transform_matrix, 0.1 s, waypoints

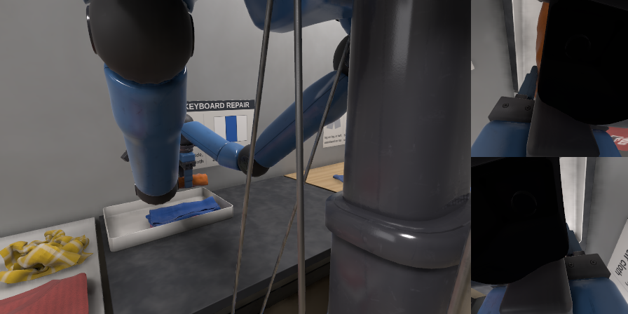R 646 -16 113, 11 0 -99, 99 -2 11, 48. L 648 99 113, 11 0 -99, -99 1 -11, 46. Base. Camera -242 291 388, 84 -51 -20, -52 -85 -4
right matrix: 0.016 0.994 0.113 0.646 1.000 -0.016 -0.004 -0.016 -0.002 0.113 -0.994 0.113; gripper: 0.048
left matrix: -0.012 -0.994 0.108 0.648 -1.000 0.012 -0.001 0.099 -0.001 -0.108 -0.994 0.113; gripper: 0.046
base: 0.000 0.000 0.000

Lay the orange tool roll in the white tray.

right matrix: 0.015 0.993 0.113 0.646 1.000 -0.015 -0.003 -0.016 -0.001 0.113 -0.994 0.103; gripper: 0.046
left matrix: -0.017 -0.993 0.113 0.646 -1.000 0.017 0.001 0.100 -0.003 -0.113 -0.994 0.101
